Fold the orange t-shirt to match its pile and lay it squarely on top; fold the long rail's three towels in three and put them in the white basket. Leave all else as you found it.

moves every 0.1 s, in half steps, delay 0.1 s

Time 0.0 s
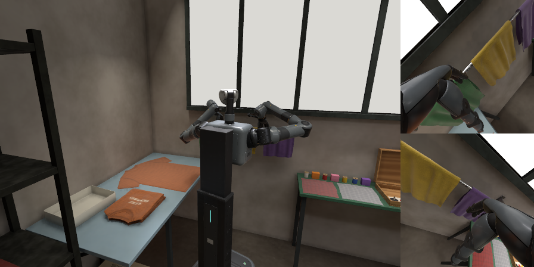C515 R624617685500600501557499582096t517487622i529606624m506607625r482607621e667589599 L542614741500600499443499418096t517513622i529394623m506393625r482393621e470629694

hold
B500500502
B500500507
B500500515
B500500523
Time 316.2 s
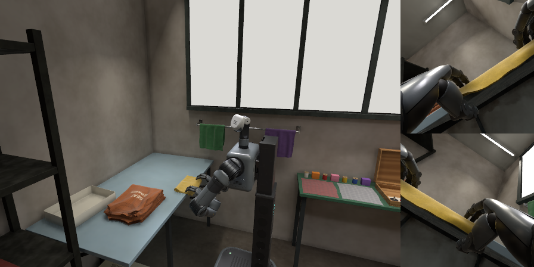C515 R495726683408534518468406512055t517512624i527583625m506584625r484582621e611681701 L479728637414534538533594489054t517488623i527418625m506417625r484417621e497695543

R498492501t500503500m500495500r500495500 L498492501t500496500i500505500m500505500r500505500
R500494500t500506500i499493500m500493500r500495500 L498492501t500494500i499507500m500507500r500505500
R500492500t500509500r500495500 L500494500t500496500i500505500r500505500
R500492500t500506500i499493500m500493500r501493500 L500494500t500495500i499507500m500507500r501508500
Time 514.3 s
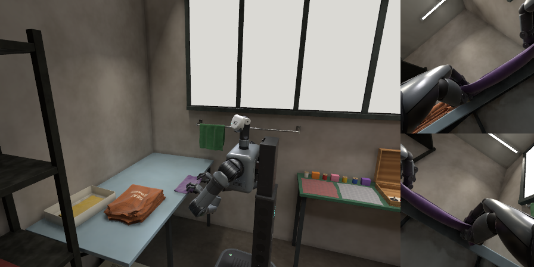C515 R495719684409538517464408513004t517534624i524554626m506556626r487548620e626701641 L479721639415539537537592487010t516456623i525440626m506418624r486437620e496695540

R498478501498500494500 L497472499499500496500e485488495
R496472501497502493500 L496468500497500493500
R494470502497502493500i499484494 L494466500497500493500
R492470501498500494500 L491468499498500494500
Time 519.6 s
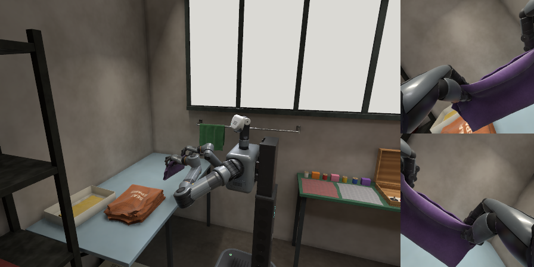C515 R466659662436576513430436530004t516534624i524553626m506555625r487547620e571706662 L447661618444577532571564470008t515455624i525439627m506422624r486441621e479658507

B500500524
B500500531
R499500498 L499500498 B500500537
R499500498 B500500542
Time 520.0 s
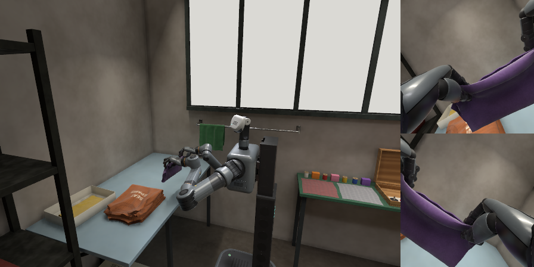C515 R461659654435576509428436525004t516534624i524553626m506555625r487547620e566706661 L445661609442577528572564475008t515455624i525439627m506422624r486441621e485658500

B500500548
L501498497 B500500553
R501498497 B500500558
R501498497500498500500 L501500497 B500500562
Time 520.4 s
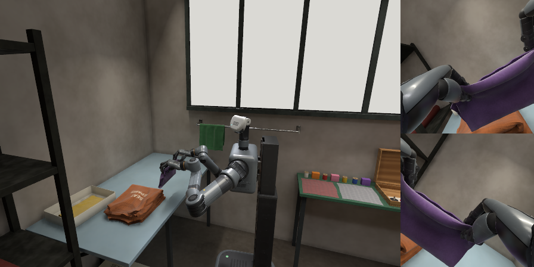C515 R451659635435576499425436515004t517533624i524553626m506555625r487547620e555706658 L442661589439577519575564485008t514455624i525439627m506422624r486441621e498658487

B500500567
R500500500 B500500571
B500500575
Li498524492 B500500578
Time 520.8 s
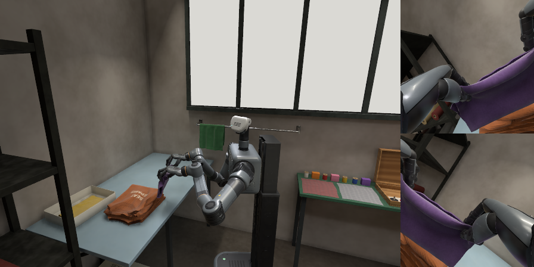C515 R444659608436576485423436499004t517533625i524553626m506555625r487547620e540706651 L444661560436577507577564501008t514455624i525440627m506422624r486441621e519658472

B500500581
B500500583
B500500583
B500500583
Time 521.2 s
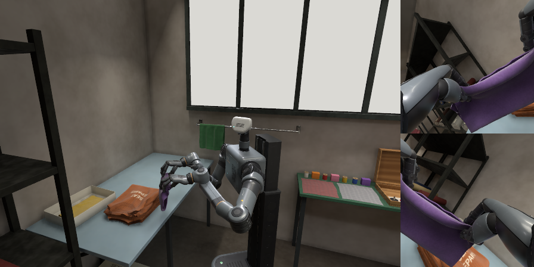C515 R442659573442576470426436480004t518533625i524553626m506555625r487547620e525706639 L454661528436577491574564520008t513456624i525441627m506422624r486441621e548658460

L502498499 B500500584
B500500584
B500500583
L500500500 B500500580
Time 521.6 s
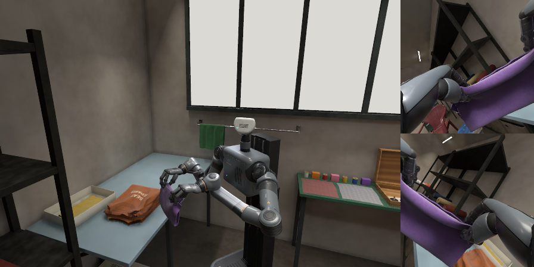C515 R449659538451576457434436462004t518533625i524553626m506554625r487547620e513706623 L472661497441577475567564538008t512456624i525441627m506422624r486441621e581658456

B500500578
B500500574
B500500572
B500500568
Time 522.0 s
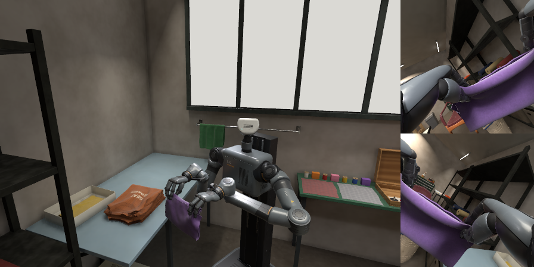C515 R464659508463576446445436447004t518533625i524554626m506554625r487547620e505706605 L496661473448577462556564553008t511456624i524441627m506422624r486441621e611658459

B500500563
B500500559
B500500554
B500500548
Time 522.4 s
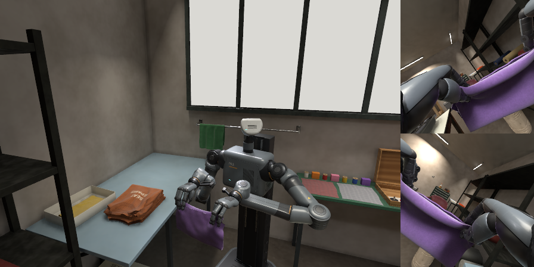C515 R481659486474576440456436437004t519533625i524554626m506554625r487547620e502706589 L519661459457577452544564563008t511456624i524442627m506422624r486441621e635658468

R499500503 B500500541
L498500501 B500500535
B500500529
Lt508476491 B500500523
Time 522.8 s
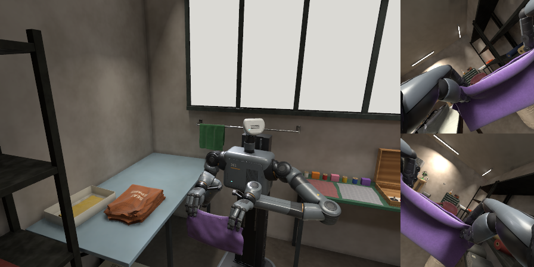C515 R495659474483576437465436432004t519533625i524554626m506554625r487547620e502706579 L536661452463577447536564568007t511456624i524442627m506422624r486441621e650658476

R498500501 B500500516
R496500501 L498500501 B500500510
B502500503
B509500500
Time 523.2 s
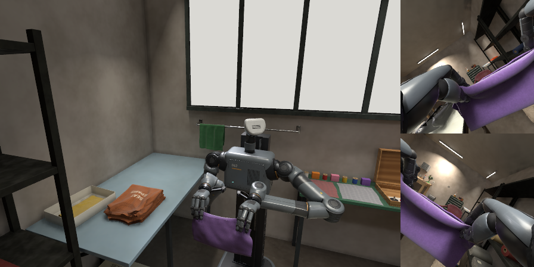C515 R501659469486576436469436430004t519533625i524554626m506554625r487547620e503706575 L543661449466576445532564570007t510456624i524442627m506422624r486441621e655658479

B521500500
B534500500
R496506491502502499500 B545500500
B554500501
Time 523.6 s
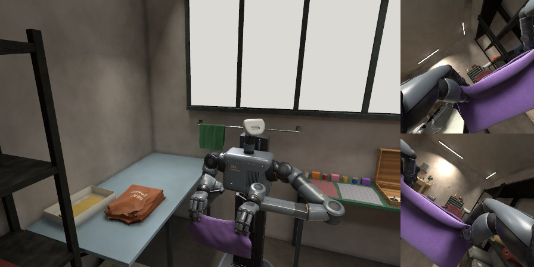C515 R497659462486575436469435431004t519533625i524554626m506554625r487547620e499706567 L540660442466576445532565569007t510456624i524442627m506422624r486441621e652659472

L499500498 B559500501
B561500501
B560500501
B556500501
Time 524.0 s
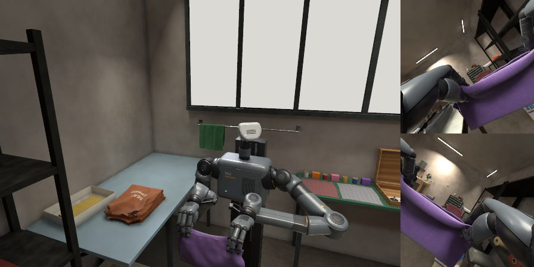C515 R485660435486576437468436430004t519533625i524554626m506554625r487547620e486706537 L528661415467577445532564570007t510456624i524442627m506422624r486441621e638659443

R501498502 B549500501
B540500501
B529500501
B515500500
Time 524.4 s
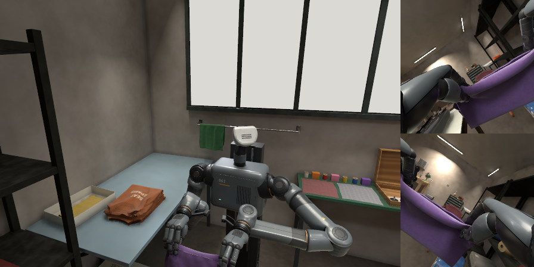C515 R477660417486576437468436430004t519533625i524554626m506554625r487547620e479706523 L520661398467577445532564570007t510456624i524442627m506422624r486441621e632659429

B504500498
B501500494
B503500488
B506500480
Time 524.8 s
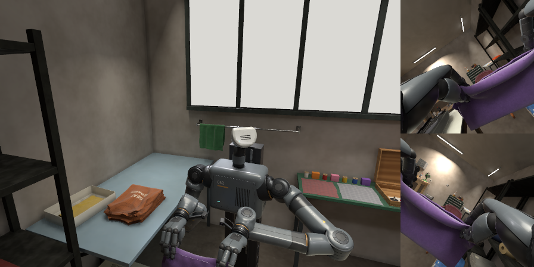C515 R475659415486576436468436430004t519533625i524554626m506554625r487547620e477706520 L518660395467576445532564570007t510456624i524442627m506422624r486441621e630658425

R494504496 B508500473
L497502499 B510500467
L499498503 B511500462
B513499457
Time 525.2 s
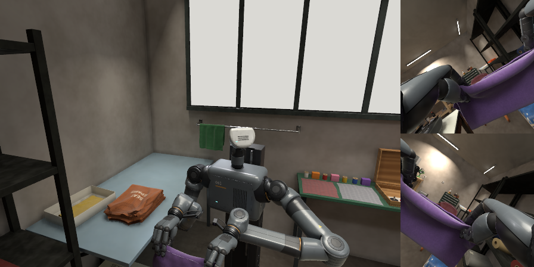C515 R465659418481576438463436433004t519533625i524554626m506554625r487547620e475706523 L506661395462577448537564567007t510456624i524442627m506422624r486441621e620659417

R498500501 L498500501 B515499451
B517499446
B518499442
R499500503 B520499437
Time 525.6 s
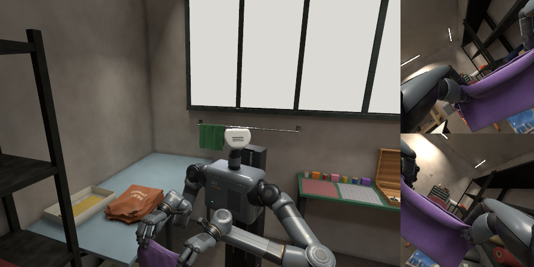C515 R444659429471576442452436440004t518533625i524554626m506554625r487547620e471706531 L480661399454577455548564560008t511456624i524442627m506422624r486441621e592659399

B521499433
B522498430
B524498425
L498500501 B524498424
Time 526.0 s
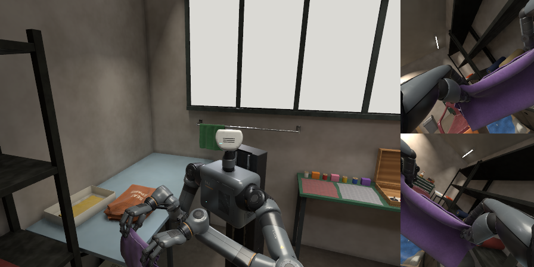C515 R423659444460576448442436450004t518533625i524554626m506554625r487547620e469706539 L454661408447576464558564550008t511456624i524442627m506422624r486441621e567659388

B524498423
B525498419
B525498419
R499500503 B526498419
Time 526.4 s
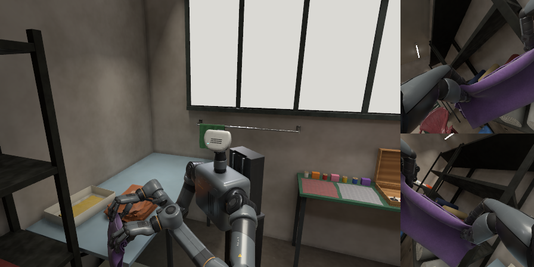C515 R401659470449576459431436466004t517534625i524553626m506554625r487547620e468706550 L421661427440577478569564535008t511456624i524442627m506422624r486441621e527659381

B526498417
B526498418
L501498502 B526498417
B525498419
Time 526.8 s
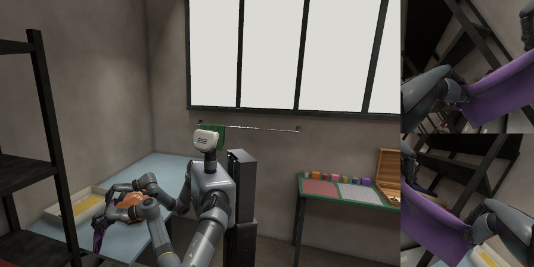C515 R384659501441576474425436484004t517534624i524553626m506555625r487547620e470706562 L394661455436577494575564516008t512456624i524442627m506422624r486441621e484659383

B524498422
R503498501 B524498424
B523498427
B523498429
